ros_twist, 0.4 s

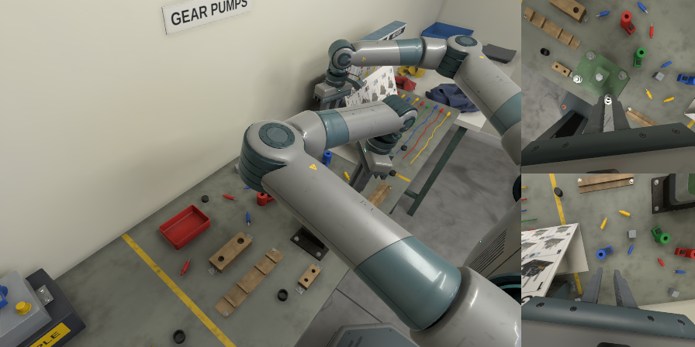R 663 -323 171, 0 0 -100, 29 96 0, 27. L 429 -88 173, 9 7 -99, 64 -77 0, 16. Base. Camera 271 525 777, 45 -56 -69, -76 -65 4

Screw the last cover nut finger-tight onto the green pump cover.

right_twist: {linear: {x: 0.000, y: 0.000, z: 0.000}, angular: {x: 0.00, y: 0.00, z: 0.00}}
right_gripper: {position: 0.027}
left_twist: {linear: {x: 0.003, y: 0.001, z: -0.018}, angular: {x: 0.00, y: 0.00, z: 0.00}}
left_gripper: {position: 0.000}
cmd_vel: {linear: {x: 0.000, y: 0.000}, angular: {z: 0.000}}
